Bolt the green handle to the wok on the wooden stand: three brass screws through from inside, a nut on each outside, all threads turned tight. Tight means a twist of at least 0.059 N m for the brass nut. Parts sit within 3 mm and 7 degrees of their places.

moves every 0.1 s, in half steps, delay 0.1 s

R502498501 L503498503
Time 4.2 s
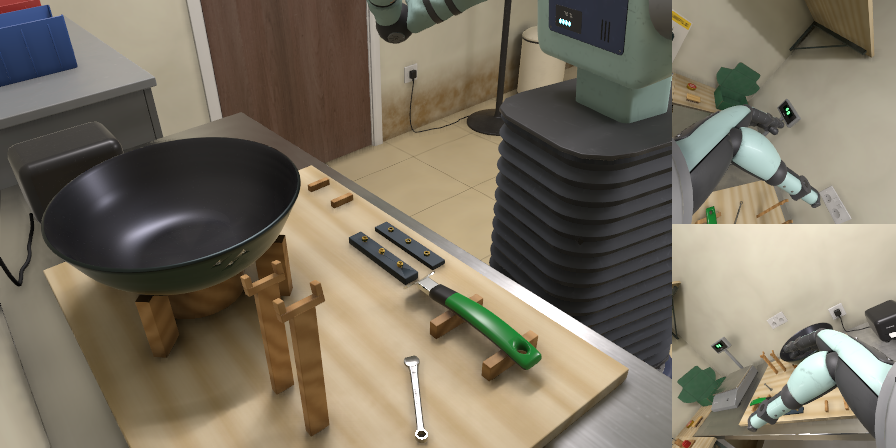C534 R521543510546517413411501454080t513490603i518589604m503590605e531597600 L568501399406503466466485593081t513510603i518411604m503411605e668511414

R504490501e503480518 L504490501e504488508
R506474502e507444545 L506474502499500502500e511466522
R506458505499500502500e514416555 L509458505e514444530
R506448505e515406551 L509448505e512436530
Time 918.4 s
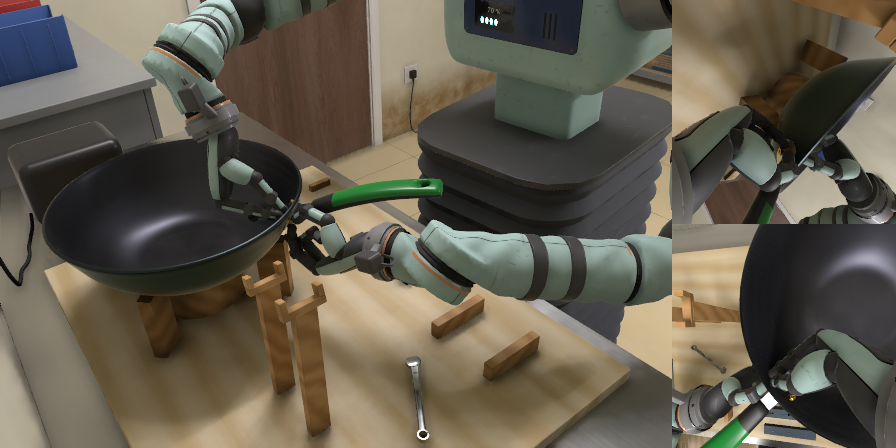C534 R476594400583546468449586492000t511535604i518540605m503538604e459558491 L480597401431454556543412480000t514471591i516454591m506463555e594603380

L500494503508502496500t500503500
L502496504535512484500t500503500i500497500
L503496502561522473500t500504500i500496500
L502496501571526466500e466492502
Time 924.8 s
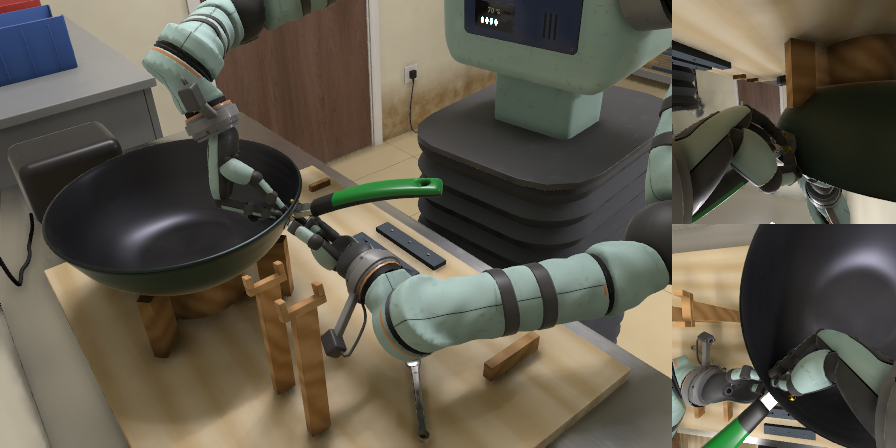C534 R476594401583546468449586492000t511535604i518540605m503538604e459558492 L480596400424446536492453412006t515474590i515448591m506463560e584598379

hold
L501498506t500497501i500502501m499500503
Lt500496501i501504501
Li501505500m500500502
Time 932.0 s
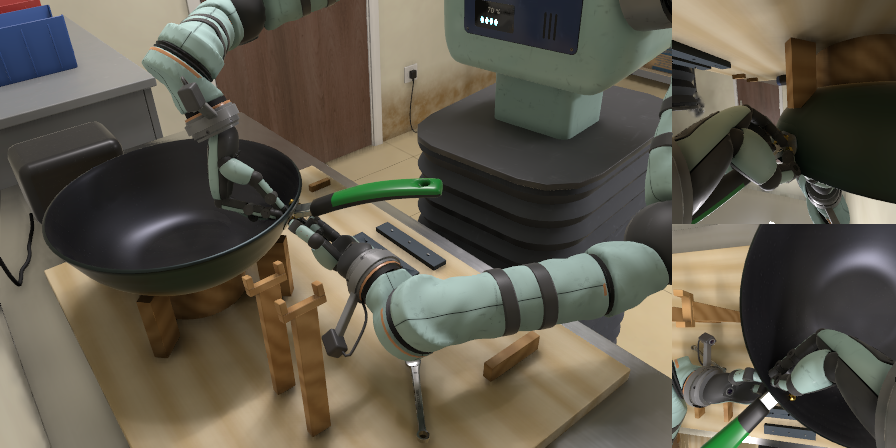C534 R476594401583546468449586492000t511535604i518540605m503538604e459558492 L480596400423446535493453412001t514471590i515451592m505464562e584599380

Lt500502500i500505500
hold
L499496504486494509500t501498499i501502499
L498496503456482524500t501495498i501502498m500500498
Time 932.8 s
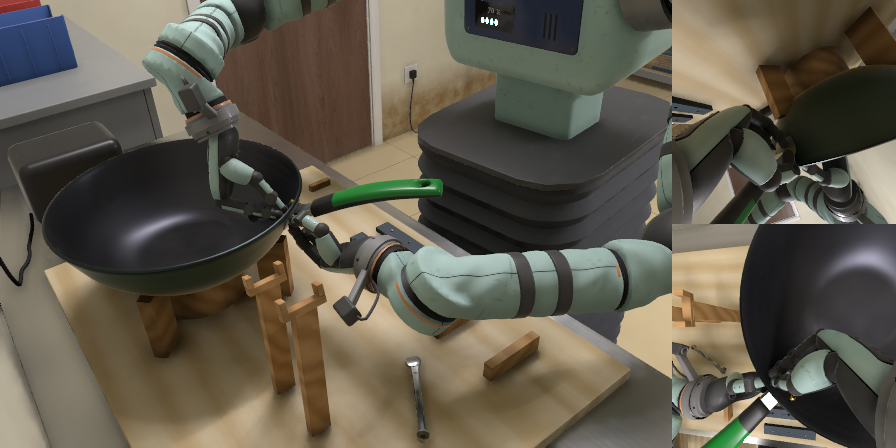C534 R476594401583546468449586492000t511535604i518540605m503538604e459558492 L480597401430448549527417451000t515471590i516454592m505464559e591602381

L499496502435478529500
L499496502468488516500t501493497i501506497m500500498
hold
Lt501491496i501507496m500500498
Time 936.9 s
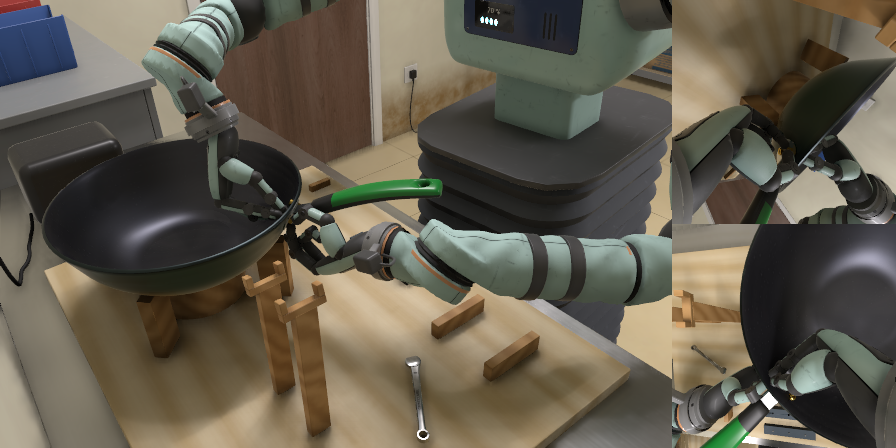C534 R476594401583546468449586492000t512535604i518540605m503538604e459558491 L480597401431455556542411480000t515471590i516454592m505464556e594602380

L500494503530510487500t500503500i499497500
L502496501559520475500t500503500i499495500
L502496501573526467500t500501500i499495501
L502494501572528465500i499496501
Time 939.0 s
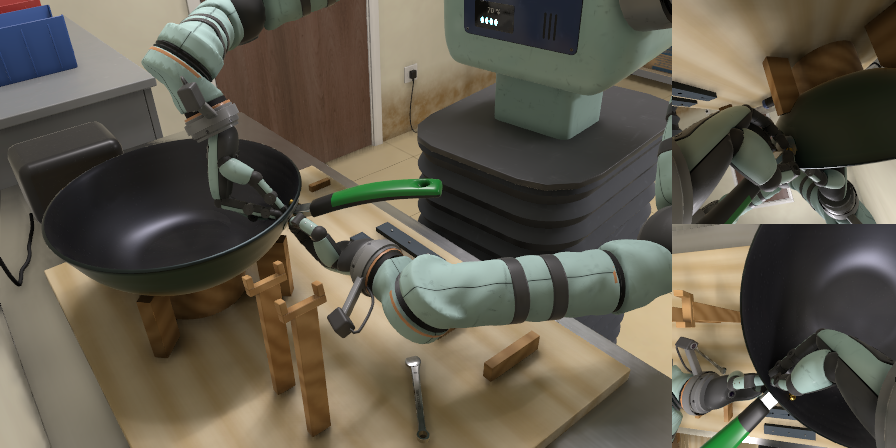C534 R476594401583546468449586492000t512535604i518540605m503538604e459558492 L480597401428446544516426435000t514471591i516455591m506463560e589600379

L499496502428474531500
L499496502454484520500
hold
hold
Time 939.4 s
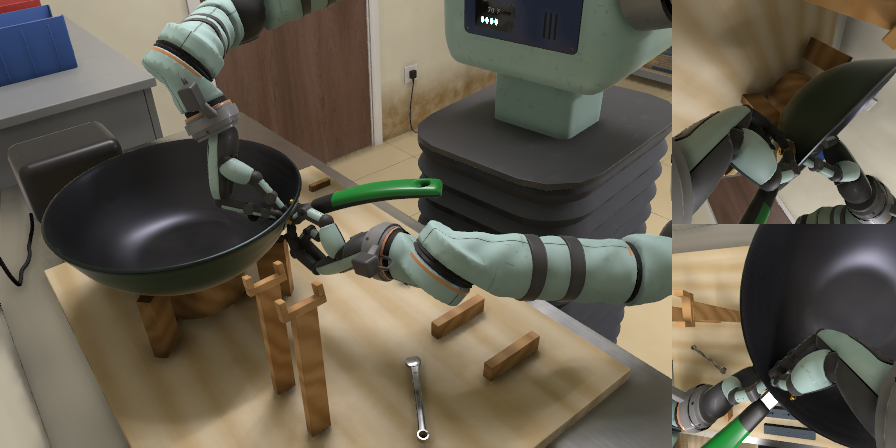C534 R476594401583546468449586492000t512535604i518540605m503538604e459558492 L480597401431455556542411480000t515471591i516454591m506463559e594602380

hold
Lm500500499
L500494503t500498499i500501500
Lt500501500i500499500m500500501
L500494503m500500501
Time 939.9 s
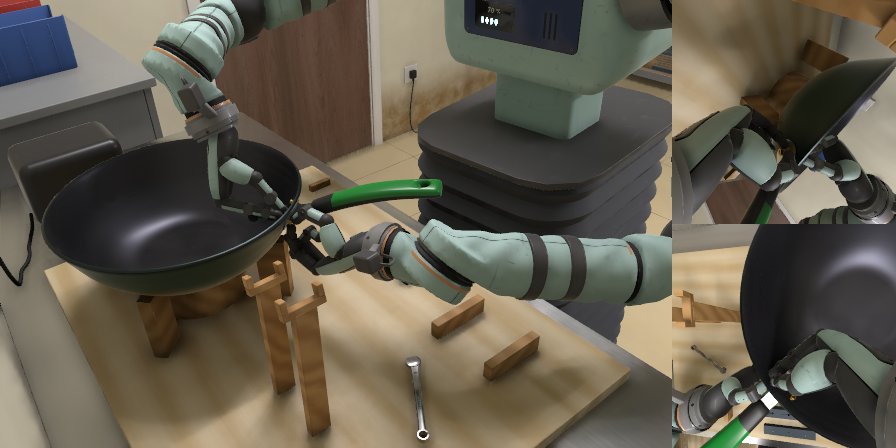C534 R476594401583546468449586492000t512535604i518540605m503538604e459558491 L480597401431455556542411480000t515471591i516454591m506463558e594602379

L500494503506502499500t500502500i500498500
L502494501533510487500t500503500i500497500
L502494501559520475500t500505500i499496500
L502496501570526468500
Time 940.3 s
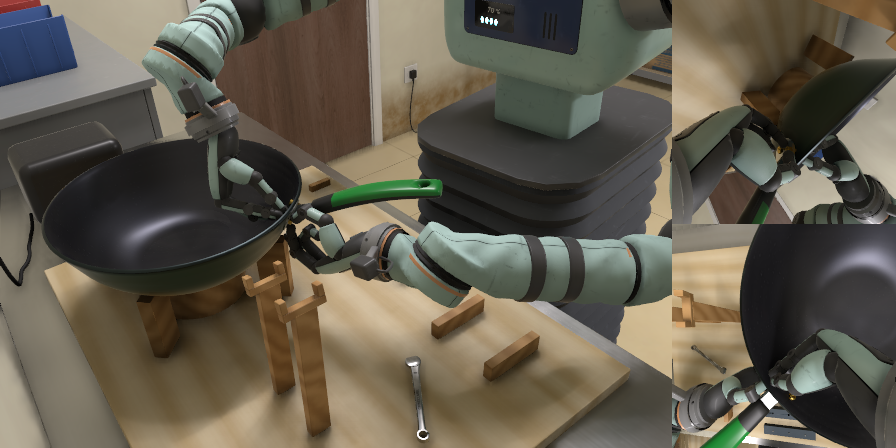C534 R476594401583546468449586492000t512535604i518540605m503538604e459558491 L480597401431452553537412469002t515472590i516452591m506463559e593601379

L500496503572528465500t500505501
L503496502572530462500i500498500
L502494501565528464500e464494510
L502494501539516479500t500498500
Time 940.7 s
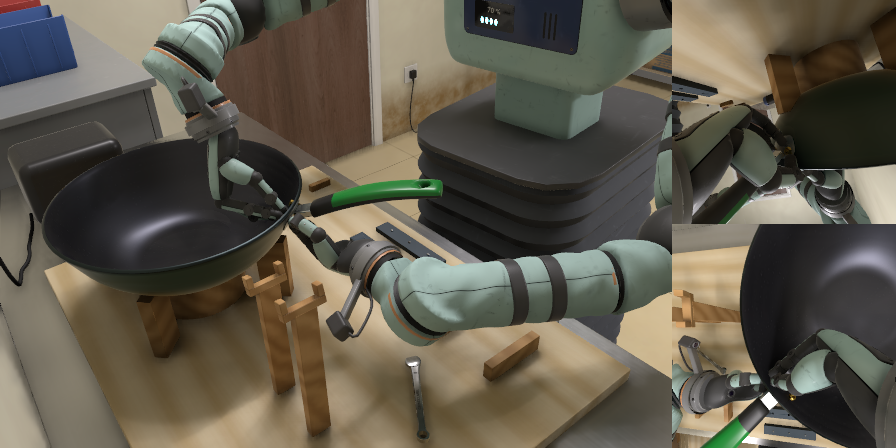C534 R476594400583546468449586492000t512535604i518540605m503538604e459558492 L480597400426445539504438422008t514477591i515450590m506463559e586599379

L500494503512506494500i499498502
Lt500497500
hold
Lt500497500i500501502m500500503
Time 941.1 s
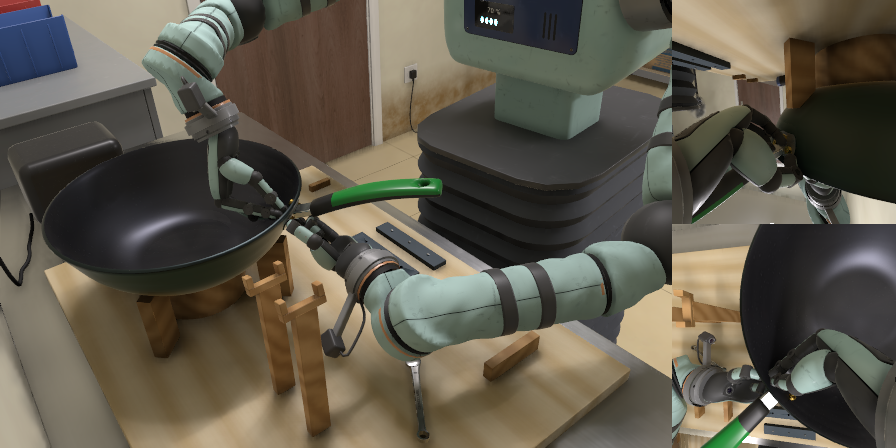C534 R476594401583546468449586492000t512535604i518540605m503538604e459558492 L480596400424446536492453412006t514475591i515449591m506463559e584599380

L500496503t500495499i500504501
L501496506
L501496506500498500500t500496499i500505500
L500496503t500502500i500504500
Li500504500
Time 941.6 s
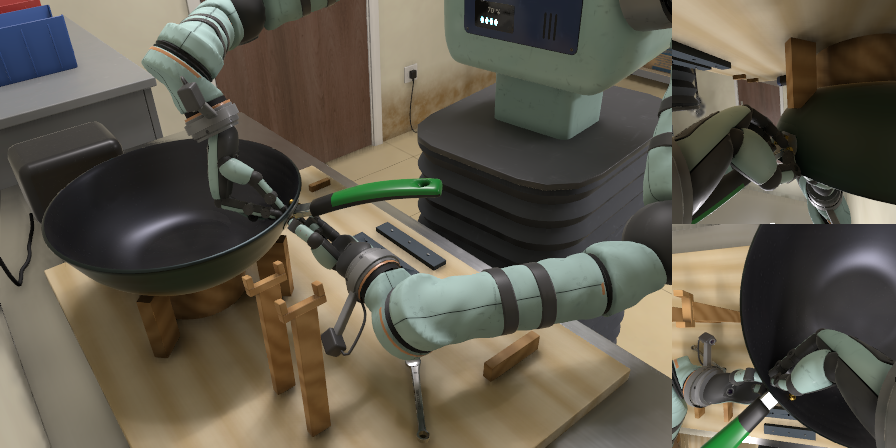C534 R476594401583546468449586492000t512535604i518540605m503538604e459558492 L480597401423446536492453412000t514471591i516454592m506464562e584599380

L499496502495498504500t501498498i501502498
L499496502471486518500t501495498i501502498m500500498
L499496502442474533500t501494498i501502499
L499498502428472538500i500503499m500500497
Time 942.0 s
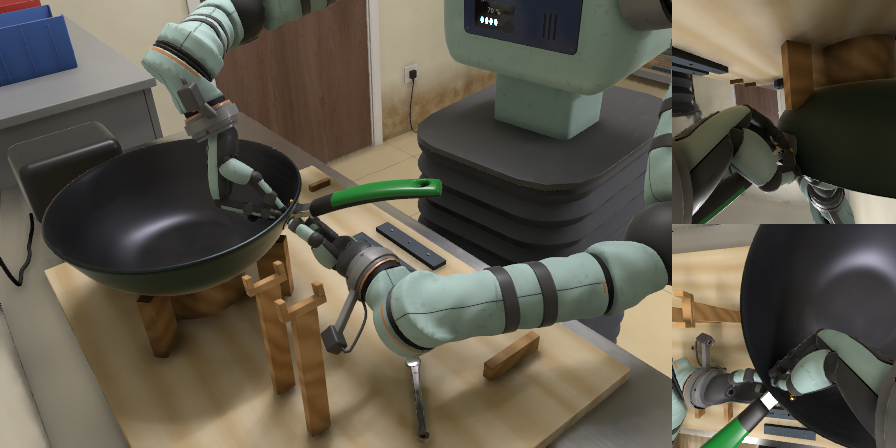C534 R476594400583546468449586492000t512535604i518540605m503538604e459558492 L480597401426445539503440420000t515472590i516455591m506463561e587600380

L500498500425472538500i500504499
L498496499425472536500t500494498i500505498m500500498e525514507
L500496500429474534500m500500498
L499494502454484520500t500493498i501506497m500500498
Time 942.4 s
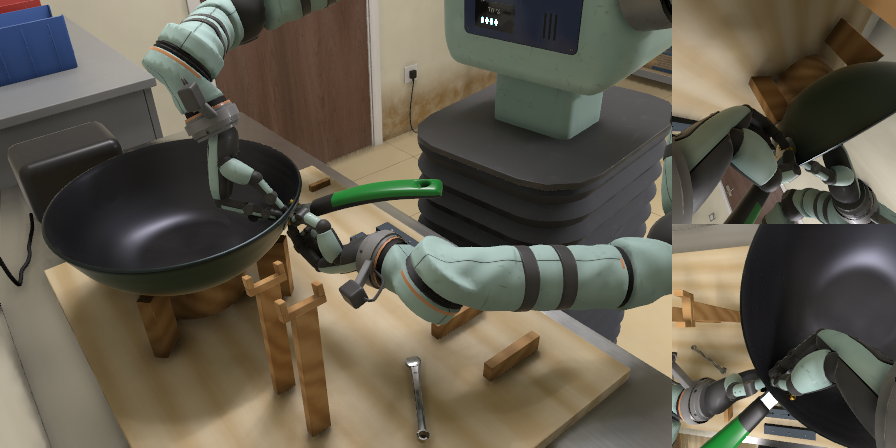C534 R476594401583546468449586492000t512535604i518540605m503538604e459558492 L480597401430450552532414460000t515471590i516455592m506463559e592602381

L499494502484494508500
Lt500492497i501508496m500500498
hold
Lt500493497i501507496
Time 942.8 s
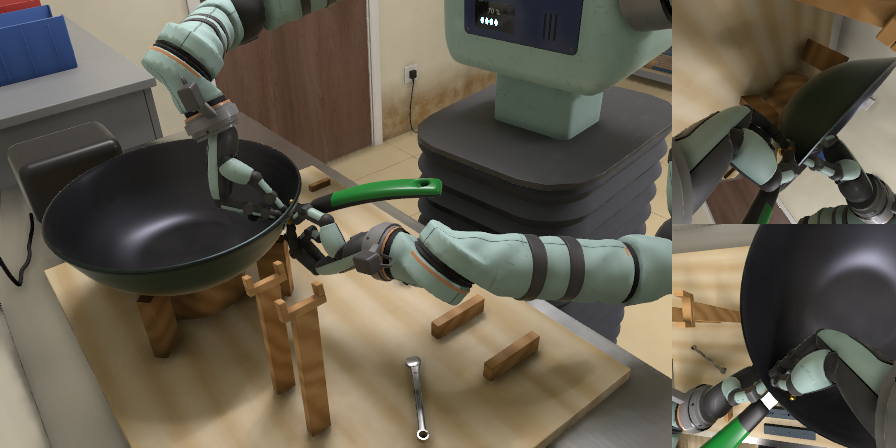C534 R476594401583546468449586492000t512535604i518540605m503538604e459558492 L480597401431454556542412479000t515471590i516454592m506463556e594603381

L500494503t500498499i500502499m500500501
Lt500501500i500499500
Lt500502500
L500494503503502500500t500503500i500498500
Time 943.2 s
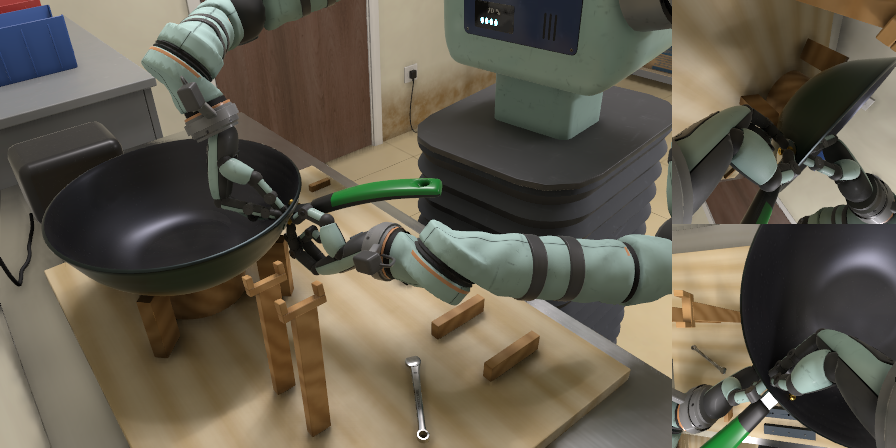C534 R476594401583546468449586492000t512535604i518540605m503538604e459558492 L480597401431454556542412479000t515471590i516454592m506463556e594603381

L502494501530510487500t500503500i499497500
L502494501561520473500t500503500i499495500
L500496503571526466500t500501500
L502496504572528465500i499496501
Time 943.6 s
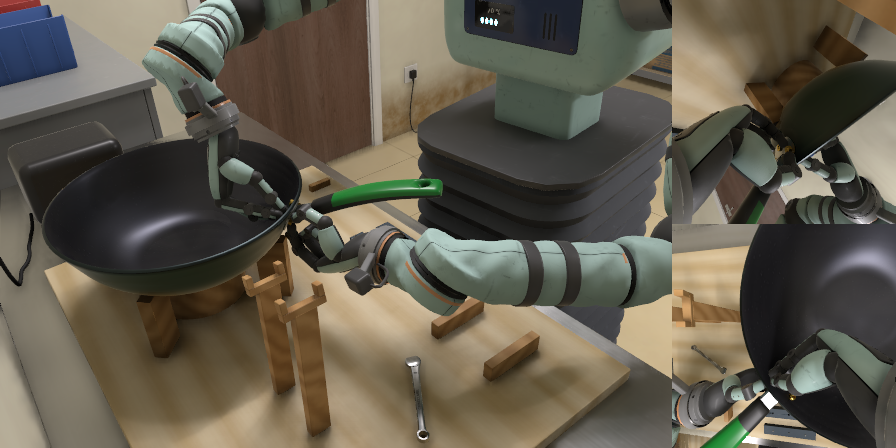C534 R476594401583546468449586492000t512535604i518540605m503538604e459558491 L480597401430449550530416456004t515474590i515451591m506463557e591602381

L502494501571528463500
L502494501565528464500
L503494502540518478500i499498502
L500494503
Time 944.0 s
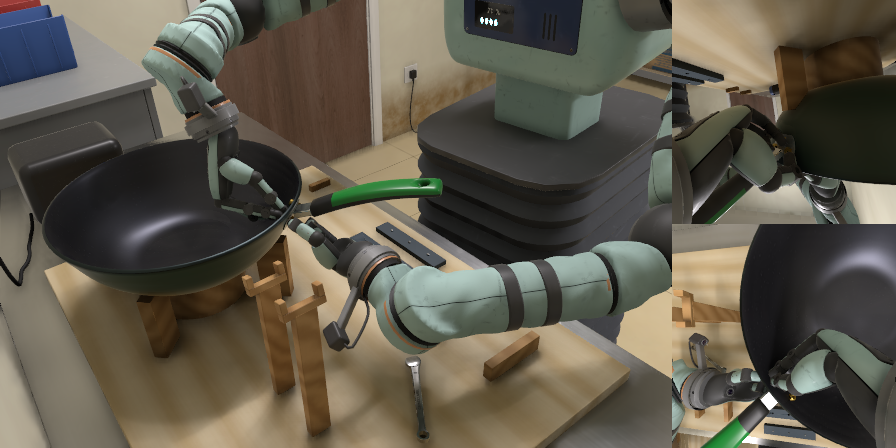C534 R476594401583546468449586492000t512535604i518540605m503538604e459558492 L480597400424446536494451413006t515474590i515449591m506463557e584599380

hold
hold
hold
L499496504t500499500i500499501m499500505
L501496506t500495500i501504500m499500506
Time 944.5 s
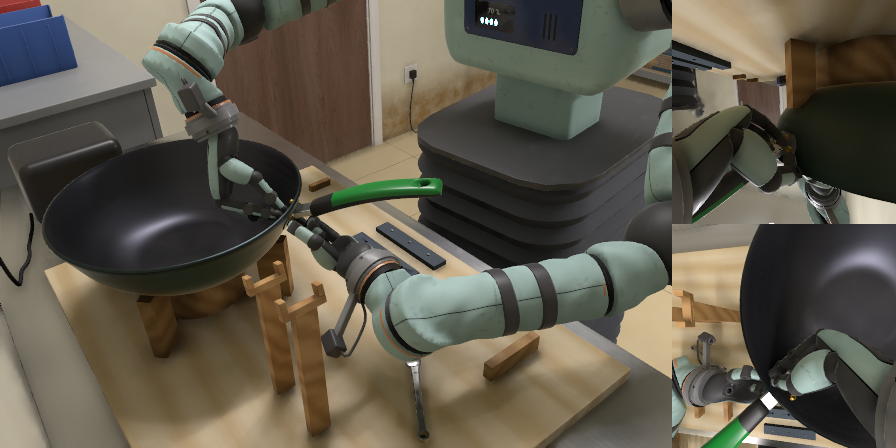C534 R476594401583546468449586492000t512535604i518540605m503538604e459558492 L480597400423446536492453412006t515474590i515449591m506463557e584599380

hold
L499496504i500504500
Lt500502500i500504500
L499496504495498504500i500504500
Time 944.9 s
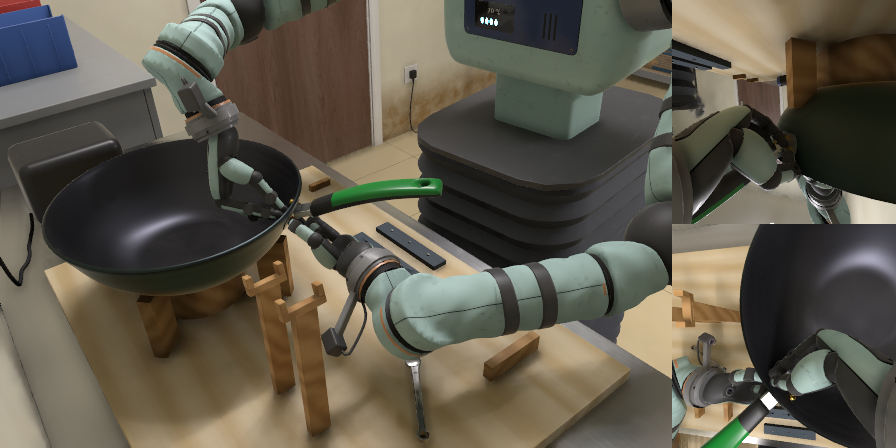C534 R476594401583546468449586492000t512535604i518540605m503538604e459558492 L480596400423446536492453412000t515471590i516453591m505464562e584599380

L498496503471486518500i500504500
L499498502443474532500t500497499i500501499
L499498502428470538500t500495499i500501499m500500498
L498496499425472538500t500494499i500502499m500500497e525514507
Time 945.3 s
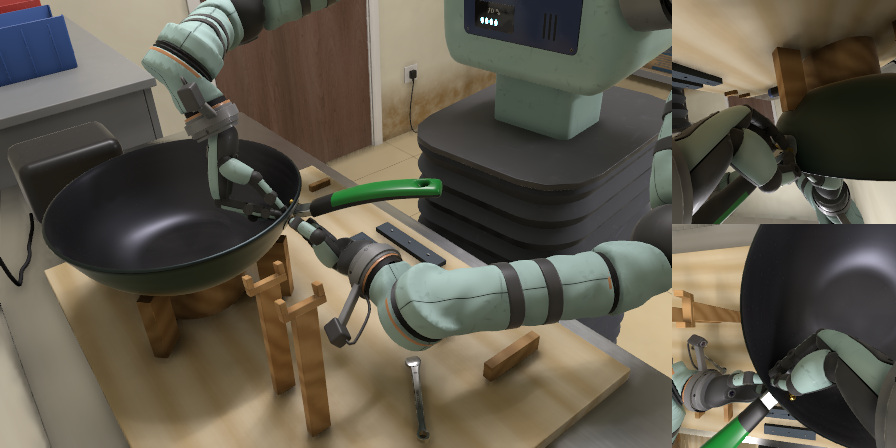C534 R476594400583546468449586492000t512535604i518540605m503538604e459558492 L480597401426446540507435424001t515473590i516456591m505464562e587600380

L498496499425474536500
L499496502429474534500m500500498
L499496502456484522500i501504498m500500498
L500496503484494508500
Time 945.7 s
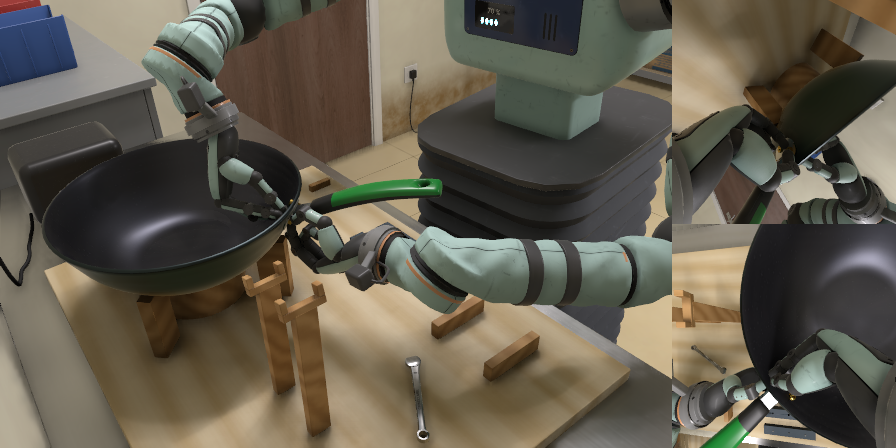C534 R476594401583546468449586492000t512535604i518540605m503538604e459558491 L480597401431453555539412473000t514471590i516455591m505463559e593603381

hold
hold
hold
L499494502t500498499i500502499
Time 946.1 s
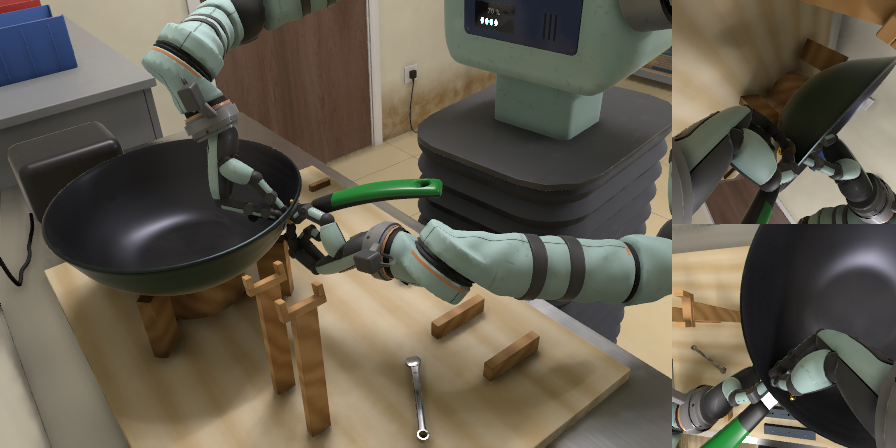C534 R476594401583546468449586492000t512535604i518540605m503538604e459558491 L480597401431454556542412480000t514471590i516455591m505463558e594603381

L500494500t500499500i500501500
L502494501t500501500i500499500
L500494503504502498500t500502500i500498500
L500494503531512486500t500503500i500498500
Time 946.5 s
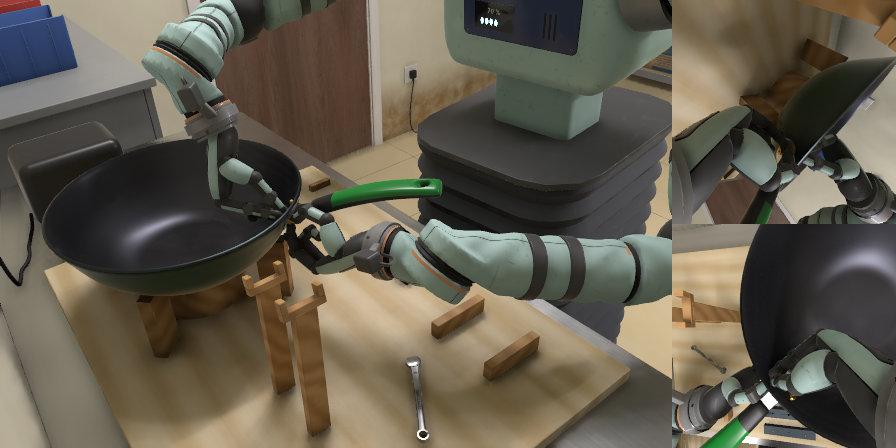C534 R476594400583546468449586492000t512535604i518540605m503538604e459558491 L480597401431454556542412479000t514471590i516454591m505463558e594603381

L502496501561520473500t500503500i500497500
L502496501571526466500t500503500i500496500
L502494501572528465500i499496501
L502494501571528463500i499497501
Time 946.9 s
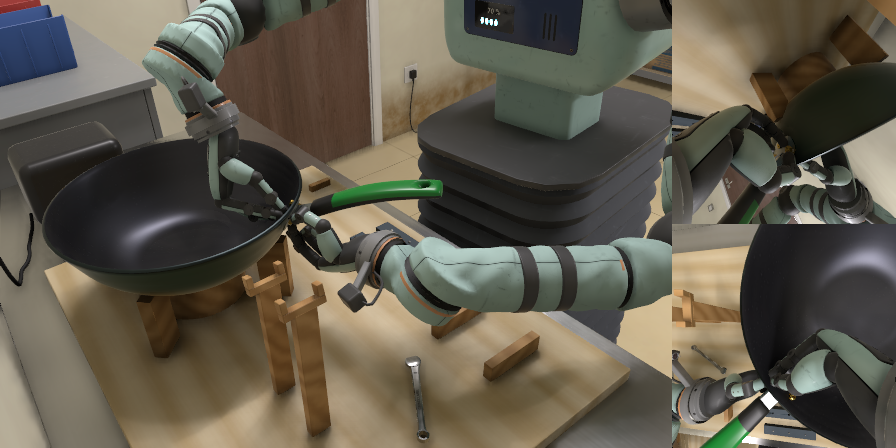C534 R476594400583546468449586492000t512535604i518540605m503538604e459558491 L480597401429447546522421443004t514474590i516451591m505463558e590601380

L502494504565528464500
L502494504540518480500t500499500
L500494503512506494500
L500494503501500498500
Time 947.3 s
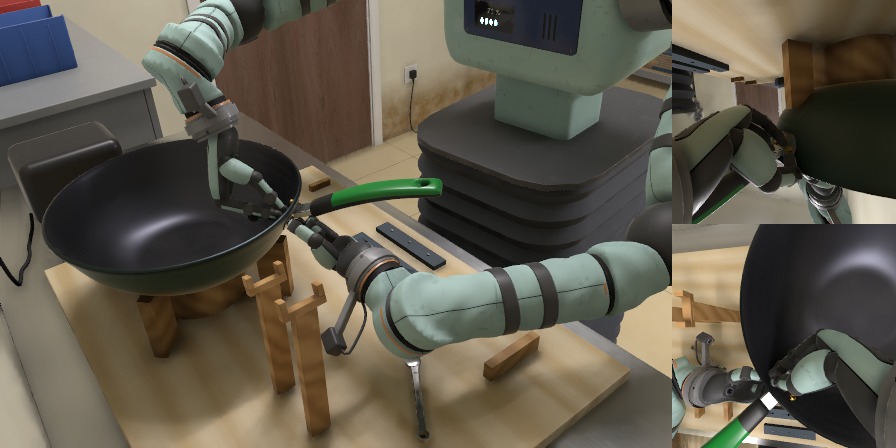C534 R476594401583546468449586492000t512535604i518540605m503538604e459558492 L480596400424446536493452412006t514475590i515450591m505463558e584599380

Li500497502
Lt501497501i500500502m500500504
L499498504t500495500i500503501
Lt500495500i500504500m500500504
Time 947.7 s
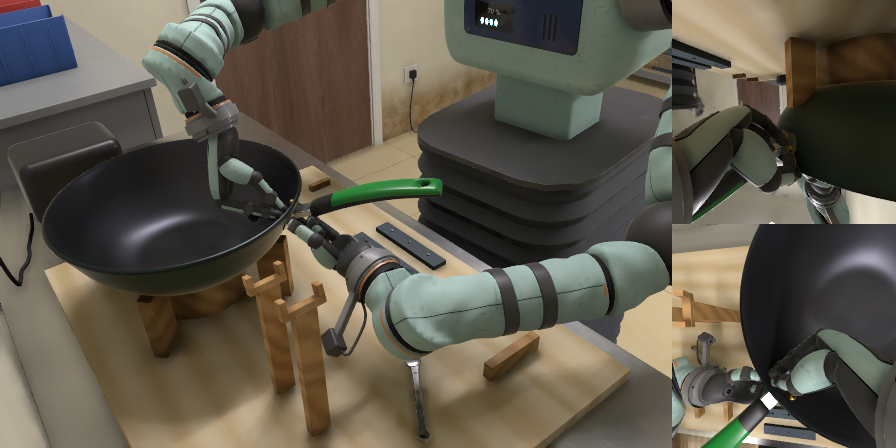C534 R476594401583546468449586492000t512535604i518540605m503538604e459558492 L480596400423446535492453412005t514473590i516450591m505464559e584599379

L499498504t500496500i500505500
L499496504t500501500i500504500
Li500499500
L499496504495498504500t501497498i501502498m500500499
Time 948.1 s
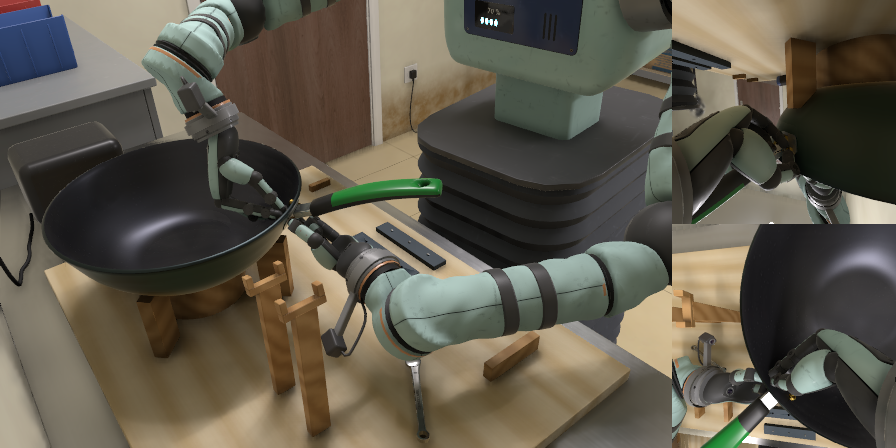C534 R476594401583546468449586492000t512535604i518540605m503538604e459558492 L480597400423446535492453412000t514471591i515453592m505464562e584599380

L499496504469486517500t501496498m500500498
L499498502442474533500i501503499m500500497
L499498502430472539500i500503500
L499498502425472538500m500500498e525512507
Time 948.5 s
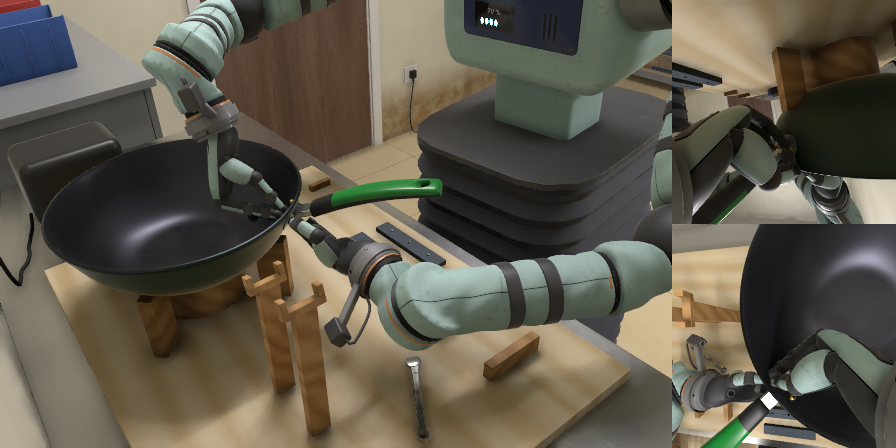C534 R476594401583546468449586492000t512535604i518540605m503538604e459558492 L480597401428445542512430429000t515471590i516454591m505464560e589600379

L499498502425472536500
L499496502427474533500i500502499
L499494502454484520500
L500494503484494508500
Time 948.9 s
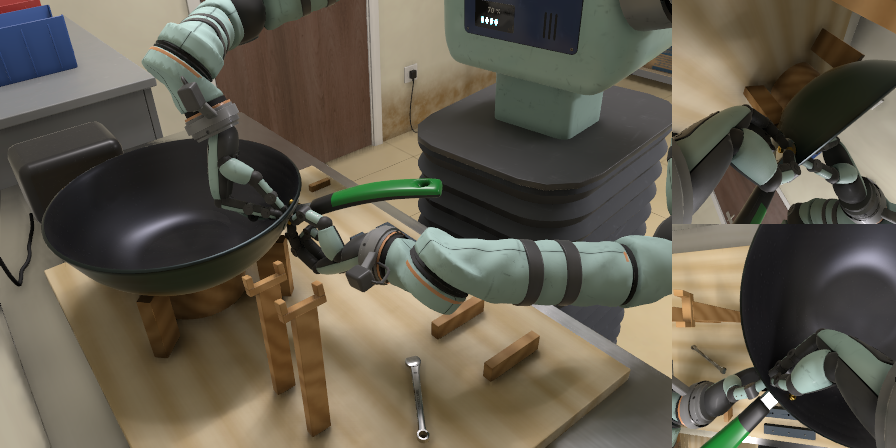C534 R476594401583546468449586492000t512535604i518540605m503538604e459558492 L480597401431454556540412477000t515471590i516454591m505464559e594602380

Lt500495498i501503498m500500499
hold
Lt500494498i501505498m500500498
Lt500495498i500504498
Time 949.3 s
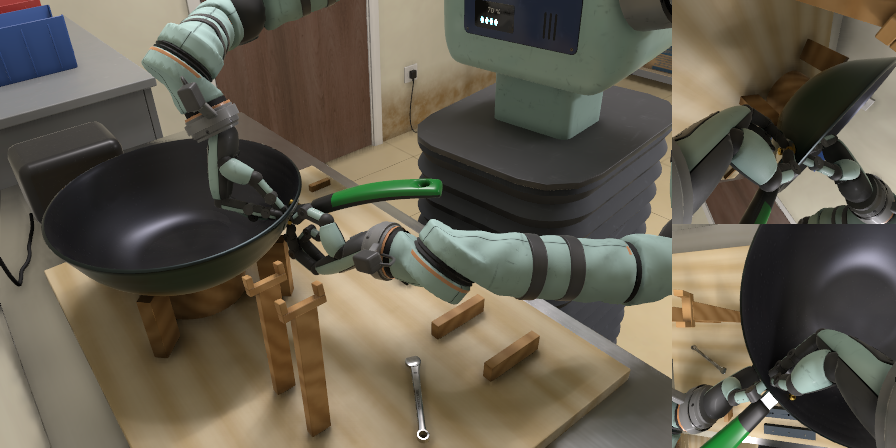C534 R476594401583546468449586492000t512535604i518540605m503538604e459558491 L480597401431454556542411480000t515471590i516454591m505464558e594602380

L500494503t500498499i500501499m500499500
Lt500501500i500499500m500500501
Lt500502500
L500494503504502498500t500503500i500498500
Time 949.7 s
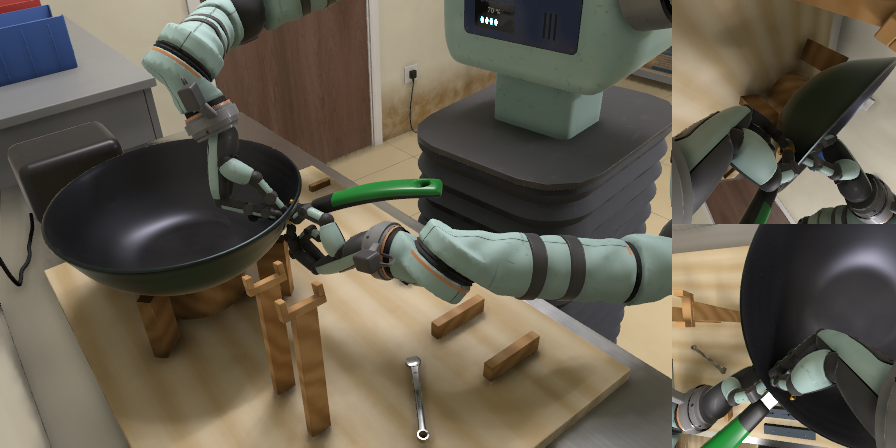C534 R476594401583546468449586492000t512535604i518540605m503538604e459558492 L480597401431454556542411480000t515471590i516453590m505463557e594602380

L500494503530510487500t500503500i500497500
L502496501559520475500t500503500
L502496501573526468500t500503501i499497501
L502496501572528465500
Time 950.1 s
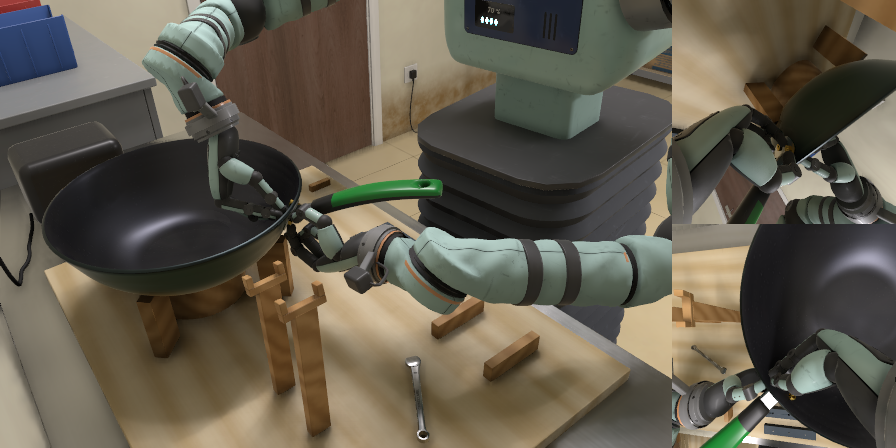C534 R476594400583546468449586492000t512535604i518540605m503538604e459558491 L480597401430448548526418449005t515474589i516451590m505464558e590600379

L503494502571528463500
L503494502565528464500
L500494503540518478500t500499500i500499501
L500494503
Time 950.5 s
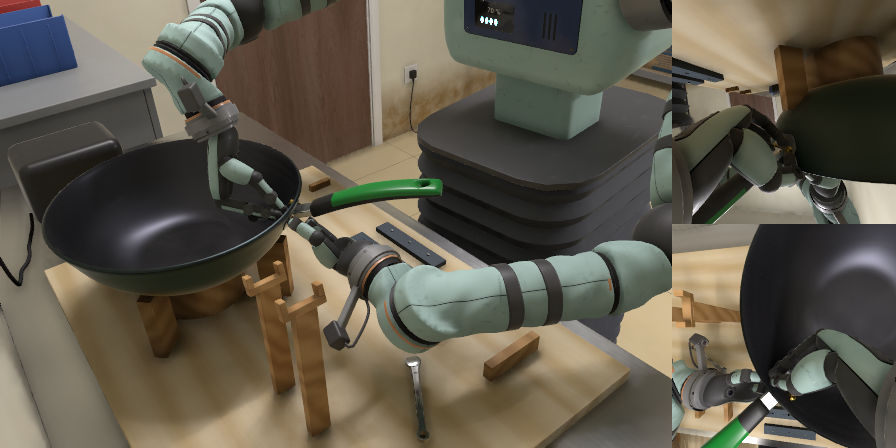C534 R476594401583546468449586492000t512535604i518540605m503538604e459558492 L480596400424446536494451413006t515475590i515450590m505464558e584598379

hold
Lt500499500
Lt500497500i500500502m500500505
Lt500495500i500503502
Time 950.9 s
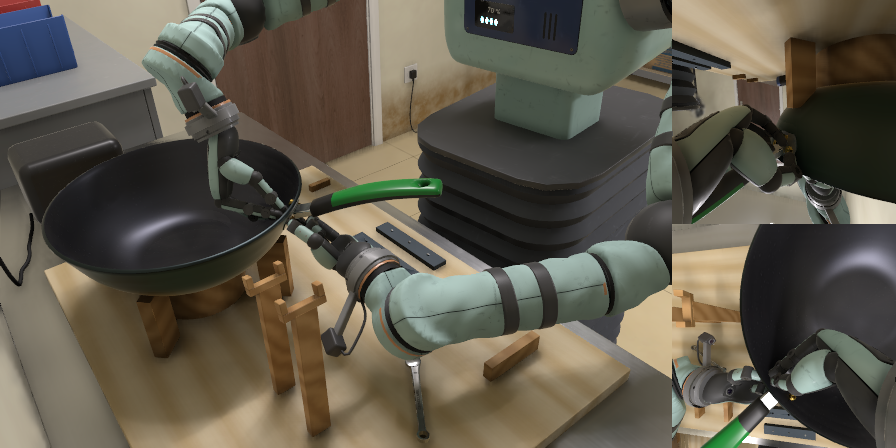C534 R476594401583546468449586492000t512535604i518540605m503538604e459558492 L480596400423446536492453412004t515474590i516450590m505464559e584598379

L499496504t500495500
Lt500496500i500504501
Lt500501500i500504500
Li500503500
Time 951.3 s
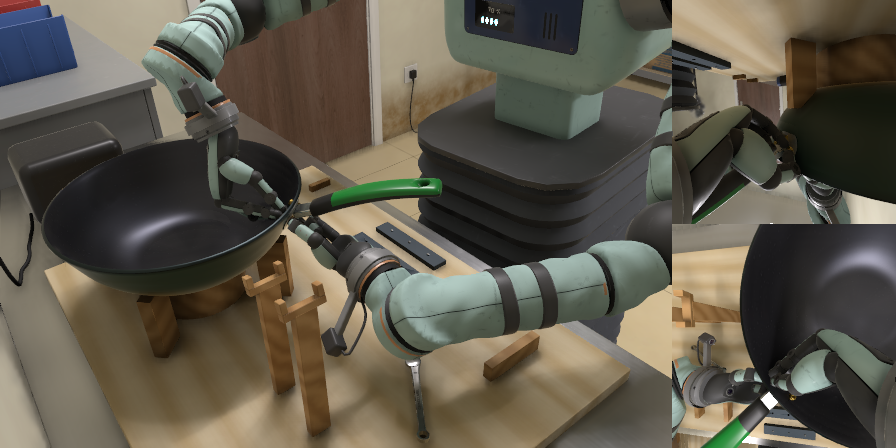C534 R476594401583546468449586492000t512535604i518540605m503538604e459558492 L480597400423447536492453412000t514471591i516454592m505464563e584598379

L499496502496498505500t501497498i501503498m500500499
L499496502471486518500t501495498m500500498
L499496502443474532500t501494498i501503498m500500497e522512504
L499498502428472538500i500503499
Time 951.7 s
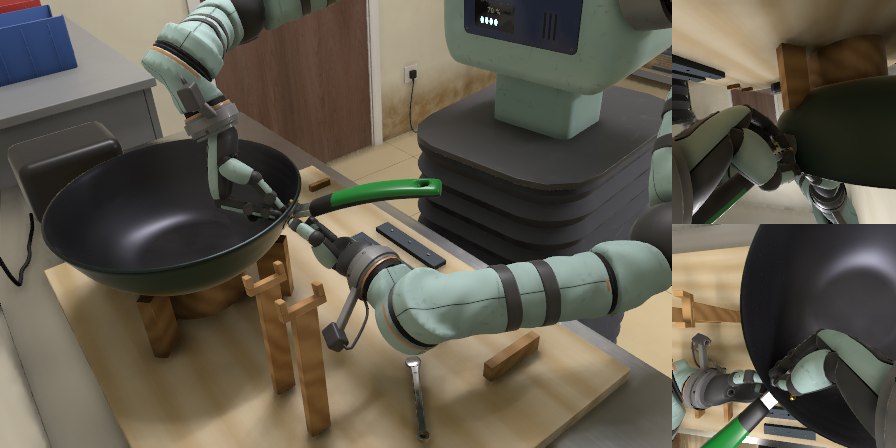C534 R476594401583546468449586492000t512535604i518540605m503538604e459558492 L480597401426445539503440420000t515471590i516454591m505464561e585599379

L499498502425472538500m500500498
L499498502424472537500i500504498m500500498
L499496502427474532500m500500498
L499494502454484520500
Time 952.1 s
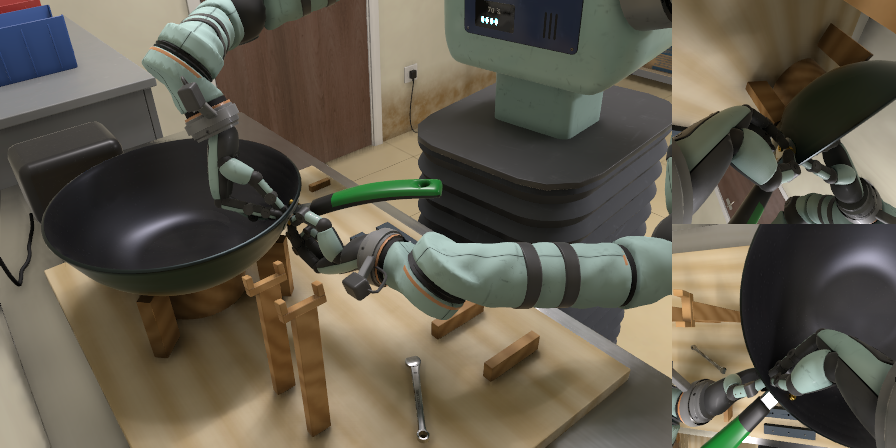C534 R476594401583546468449586492000t512535604i518540605m503538604e459558492 L480597401431451553535413466000t515471590i516454592m505464559e592601380

hold
Lm500499499
hold
Lt500496499m500500499
L500494503t500499500i500501500m500501500
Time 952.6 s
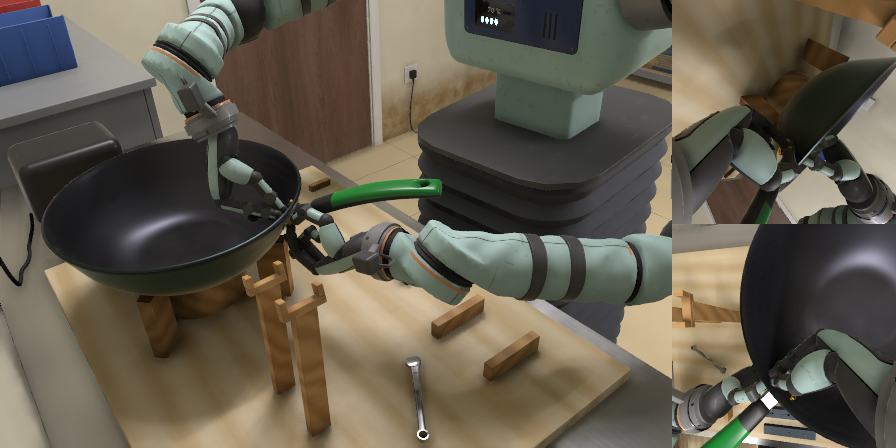C534 R476594401583546468449586492000t512535604i518540605m503538604e459558492 L480597401431454556541411479000t515471590i516454592m505463557e594602379

Lt500501500i500499500m500501501
Lt500502500
L500494503503500500500t500503500i500498500
L502494501530510487500t500503500i500497500
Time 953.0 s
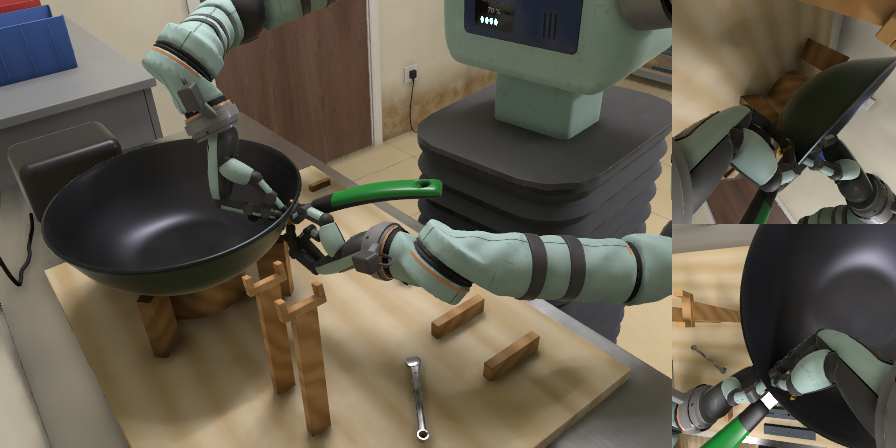C534 R476594401583546468449586492000t512535604i518540605m503538604e459558492 L480597401431454556541411479001t515472590i516453591m505464558e594602379

L502494501559520475500i499496501
L502494501573526467500t500501500i499496501
L500494503572528465500t500499500i499496501
L500496503571528463500t500499500
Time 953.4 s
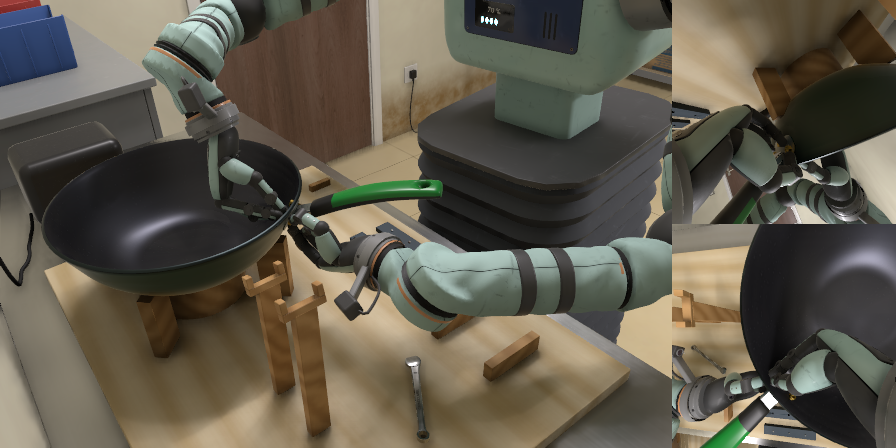C534 R476594400583546468449586492000t512535604i518540605m503538604e459558491 L480596401429446544518425437005t515474590i515450591m505464558e590600379

L502494501565528464500i499497501e463496512
L502492504540518478500
hold
hold
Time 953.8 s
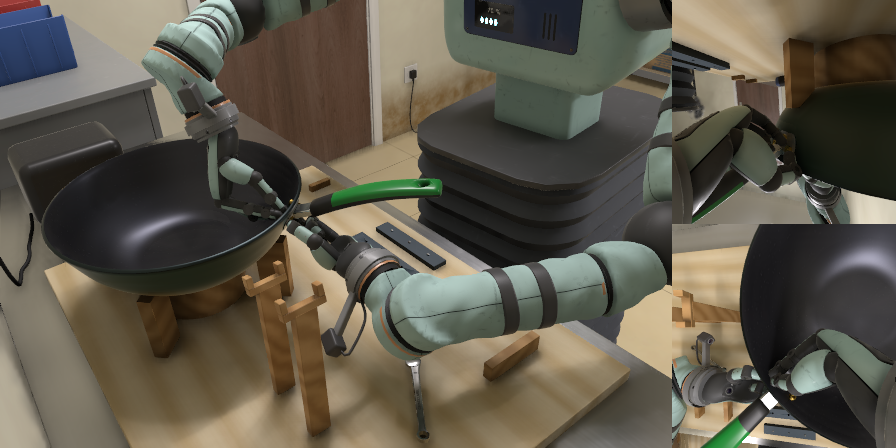C534 R476594401583546468449586492000t512535604i518540605m503538604e459558492 L480596400423446535492453412004t515473590i515449591m505464558e584599380

L500496503i499497502
hold
Lt500497501i500500502m500500505
L499498504t499495501i500504501
L500498507
Lt500496500i501505500m500499501
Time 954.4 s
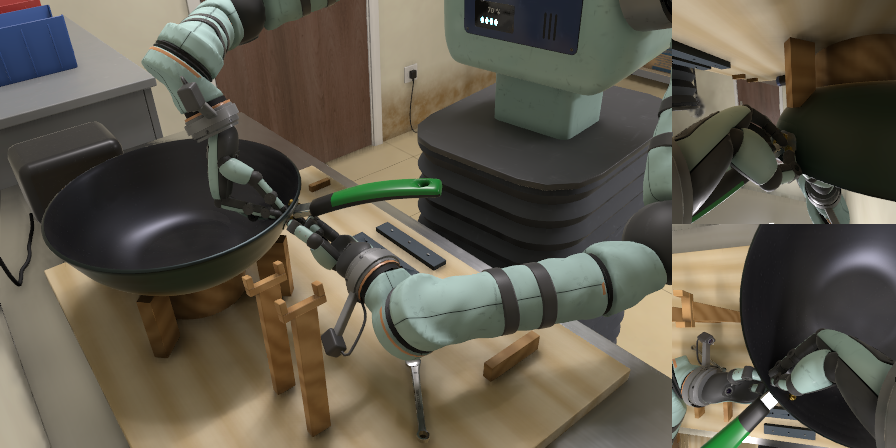C534 R476594401583546468449586492000t512535604i518540605m503538604e459558492 L480596400423446536492453412002t515471591i515450592m505464561e584599380

Lt500501500i501505500
Lt500501499i501505499
L500496503495498504500t500498498i500502498
L499496502471488518500t501495497i500502498m500500498
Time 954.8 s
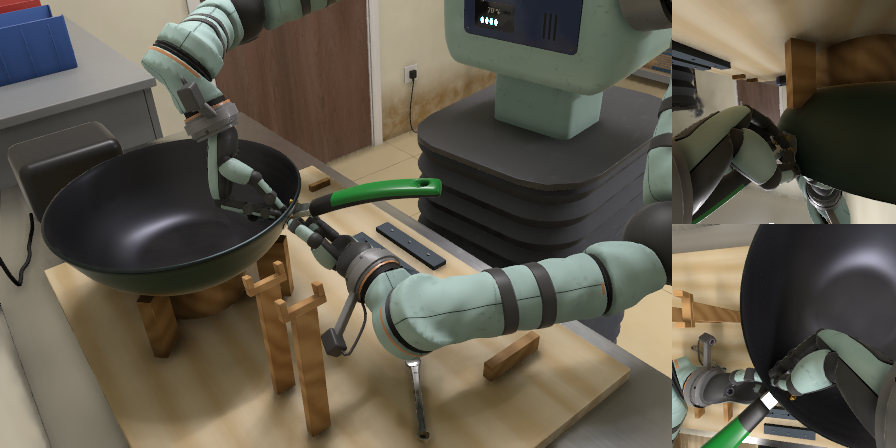C534 R476594401583546468449586492000t512535604i518540605m503538604e459558492 L480597401423446535492453412000t514471591i516455592m505463562e584599381

L499498502443476532500t501494498m500500497
L499498502428470538500i501503499
L499498502425470538500m500500498
L499498502425472536500m500500498
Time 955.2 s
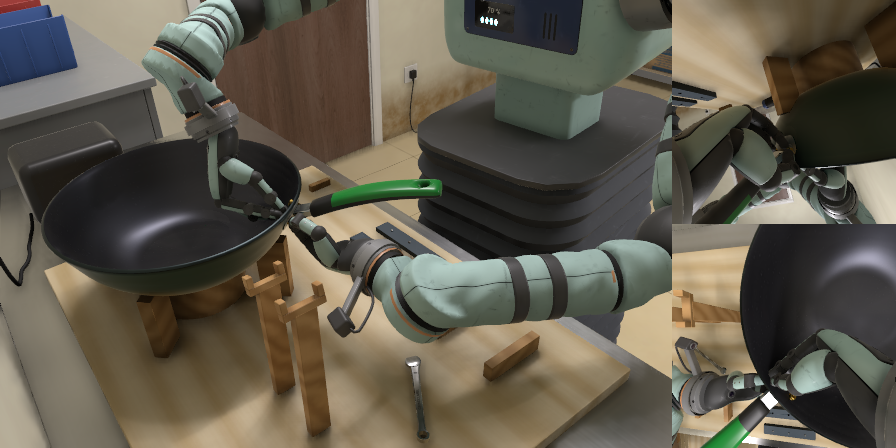C534 R476594401583546468449586492000t512535604i518540605m503538604e459558492 L480597401428446544516426435000t515471590i516454591m506463560e588601380

L500496500428476531500t500494498i500505498m500500498e522510507
L500496500454484520500
hold
Lt500493497i501506497m500500498
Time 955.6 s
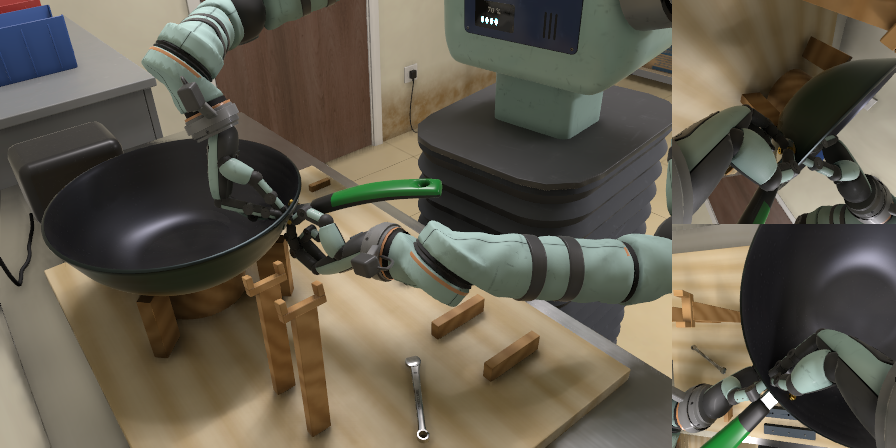C534 R476594401583546468449586492000t512535604i518540605m503539604e459558492 L480597401431454556541411479000t515470590i516454592m506463558e593603381

hold
Lt500494497i501505497
L500494503t500498499i500502499m500500501
Lt500501500i500499500
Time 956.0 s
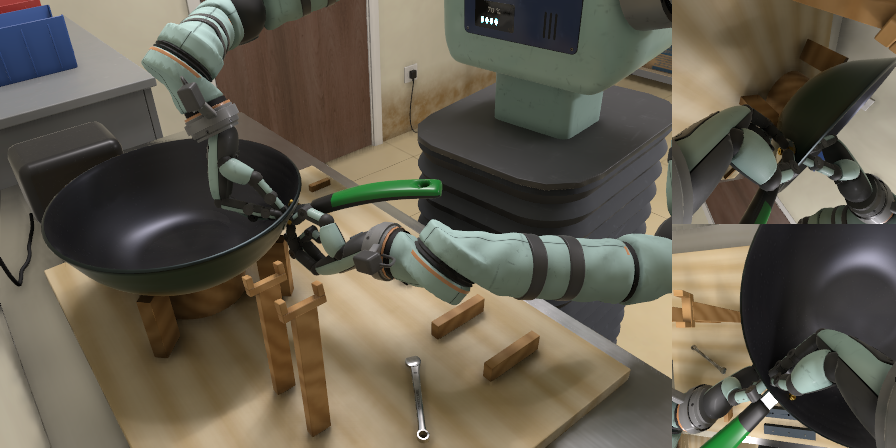C534 R476594401583546468449586492000t512535604i518540605m503538604e459558492 L480597401431454556542412479000t515470590i516454592m506463556e594603382

Lt500502500i500499500
L500494503504502498500t500503500i500498500
L500496503530510487500t500503500i499497500
L502496501559520475500t500505501i499495501
